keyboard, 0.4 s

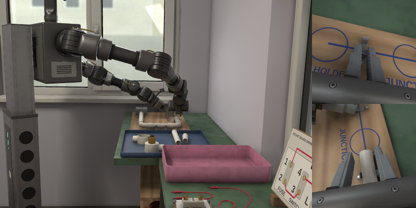R 126 380 1896, -3 64 77, 100 0 4, 35. L 105 405 2042, 82 57 3, 4 0 -100, 10. Base. Camera 437, 0 17 99, 100 -2 0

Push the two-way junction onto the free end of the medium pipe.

R> a11 r15 s80 q8 z38 L> x10
